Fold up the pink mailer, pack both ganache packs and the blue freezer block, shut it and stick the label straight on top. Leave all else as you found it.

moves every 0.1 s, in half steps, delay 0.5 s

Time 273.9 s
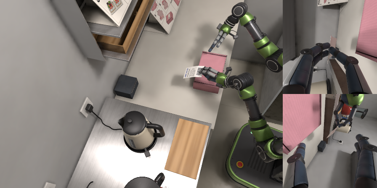C561 R554799477439527425510410459126t500424646i512574647m488574647e637803448 L541801439421515559515599495000t500505645i512492647m488492646e604811332

L527506532
hold
hold
hold
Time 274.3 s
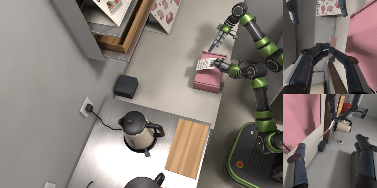C561 R554799477439527425510410459126t500424646i512574647m488574647e637803448 L556804454421516559516599495000t500505645i512492647m488492646e606810340

hold
hold
L503516494500502497500
L505530493499502496500
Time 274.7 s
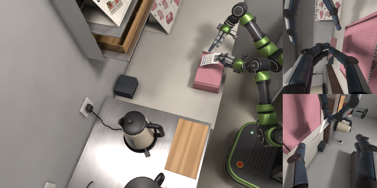C561 R554799477439527425510410459126t500424646i512574647m488574647e637803448 L561806460421516559516599494000t500505645i512492647m488492646e607808347

L505540490498502491500
R498498491 L505536493496502487500
R485504465 L504530496494502481500
R469512436 L503524497491500476500
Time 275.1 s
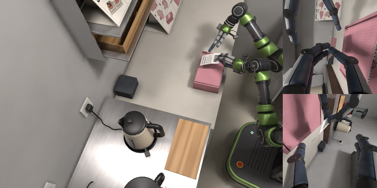C561 R554799477439527425510409459126t500424646i512574647m488574647e637803448 L562807460422517560517598494000t500505645i512492647m488492646e607808346

R461518419 L503522497490500471500
R461522419500502500500 L503520494489500467500
R472528436 L506516495487500465500
R482534454 L506512497489500467500
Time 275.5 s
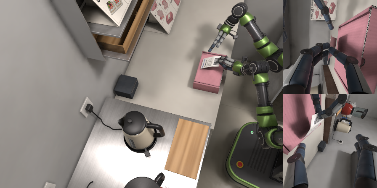C561 R553799475439527425510410459126t500424646i512574647m488574647e637804447 L562814460424524560524597492000t500505645i512492647m488492646e606809345

R493536474
R498536489 L501504499496500490500t500491496i500510496m500509496
R500536494
R502536496 L502498496
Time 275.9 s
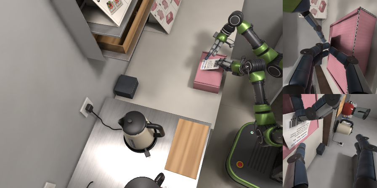C561 R547803463439528426510410459126t500424646i512574647m488574647e637806441 L563818459429539558539591486000t500505645i512492647m488492646e605808347

R500530494t500496497
R499522493t500490495
R500516492t500484493
Rt500480492
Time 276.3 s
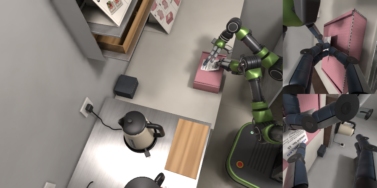C561 R545809460438527426510410458126t500429648i512574647m488574647e639808437 L564819459434550556550585482000t500505645i512492647m488492646e603807351

Rt500477491
Rt500475490
Rt500473489
Rt500471488 Lt500492497i500507497m500506498
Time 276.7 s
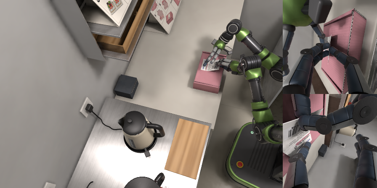C561 R545812460438528427510410457118t500439650i512574647m488574647e640808436 L564819459434550556550585482000t500505645i512493647m488493646e603807351

Rt500470486 Lt500497499i500502499m500502499
Rt500469484 Lt500501500i500499500m500499500
Rt500468483 Lt500502500i500498500m500498500
Rt500466482 Lt500504500i500497500m500496500
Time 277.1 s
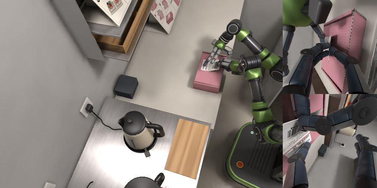C561 R545811460438528427511411456120t500437649i512574647m488574647e640808436 L564819459434550556550585482000t500505646i512493647m488493646e603807351

Rt500465481 Lt500504499i500495500m500495500
Rt500464479 Lt500512499i500490500m500490500
Lt500512498i500492500m500493500
Rt500465479 L500500500t500511498i500495500
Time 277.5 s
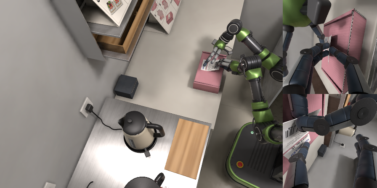C561 R545811460438528427511411457122t500435649i512574647m488574647e640808436 L564819459434550556550585482000t500507646i512492647m488492646e603807351

Rt500465479 Lt500507498
Rt500464479 Lt500503499
Rt500463478 Lt500500499
Lt500498500
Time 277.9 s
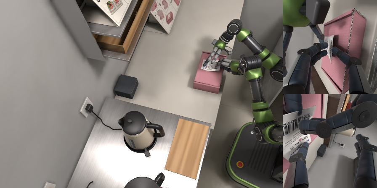C561 R545810459438528426512411457125t500433648i512574647m488574647e640808436 L564819459434550556550585482017t500518646i512484647m488484646e603807351

L504500499t500497500
Lt500496500
L506500497499502499500
L509498498499504499500t500497500
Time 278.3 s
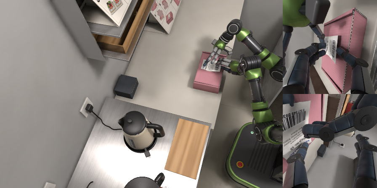C561 R545810459438527426512411457125t500432648i512574647m488574647e640808436 L564819459434550556550585482025t500525645i512482647m488482646e603807351

L516498494500508500500t500497500
L524496491500510500500t500497500
L532494487501514499500t500497500
L535492482501516499500
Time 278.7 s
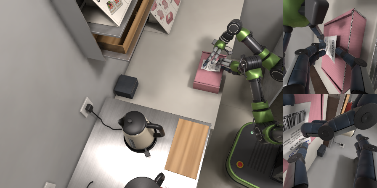C561 R546810459438527426512411457126t500431648i512574647m488574647e640808436 L564819459434550556550585482022t500522645i512482647m488482646e603807351

L527498476500514500500t500499500
L521498467499512499500t500501500
L516496458
L509494454
